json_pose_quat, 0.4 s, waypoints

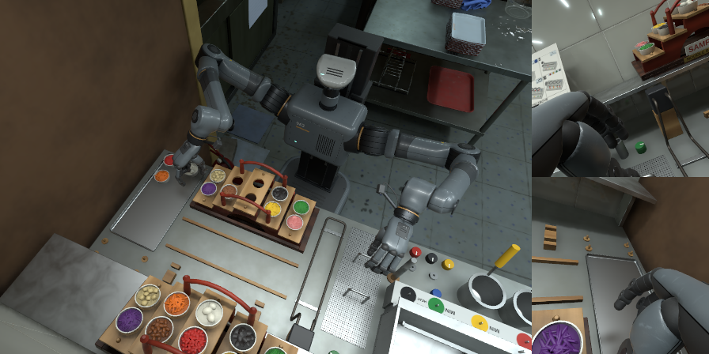R 544 -286 903, 6 17 -98, 85 -52 -4, 39, tips 16 8 124, 27 84 125, 6 44 74, -13 40 66. L 551 346 980, 44 -19 -88, -89 -21 -41, 36, tips 17 -20 124, 26 -73 125, 6 -73 125, -15 -73 121. Base. Camera 980 220 1869, -49 -25 -84, -49 87 3
{"right": {"position": [0.544, -0.286, 0.903], "rotation": [0.058, -0.870, -0.484, -0.068], "gripper": 0.039, "thumb": [0.016, 0.008, 0.124], "index": [0.027, 0.084, 0.125], "middle": [0.006, 0.044, 0.074], "ring": [-0.013, 0.040, 0.066]}, "left": {"position": [0.551, 0.346, 0.980], "rotation": [0.073, -0.740, 0.625, -0.238], "gripper": 0.036, "thumb": [0.017, -0.020, 0.124], "index": [0.026, -0.073, 0.125], "middle": [0.006, -0.073, 0.125], "ring": [-0.015, -0.073, 0.121]}, "base": [0.000, 0.000, 0.000]}

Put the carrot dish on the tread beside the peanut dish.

{"right": {"position": [0.555, -0.422, 0.854], "rotation": [0.056, -0.847, -0.524, -0.065], "gripper": 0.040, "index": [0.027, 0.083, 0.125]}, "left": {"index": [0.026, -0.074, 0.125]}}
